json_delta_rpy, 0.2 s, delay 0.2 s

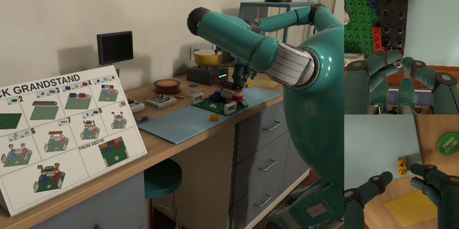R 510 -292 72, -1 0 -100, 98 -22 -1, 25, tips 0 -22 145, 12 20 147, -12 20 147. L 397 -39 103, 1 0 -100, 0 -100 0, 3, tips 0 9 144, 12 -9 145, -12 -12 146. Base. Camera -319 1129 494, 65 -67 -37, -72 -70 0

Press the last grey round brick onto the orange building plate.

{"left": {"position": {"x": -0.4, "y": 0.2, "z": -5.2}, "grip": 0.00}}
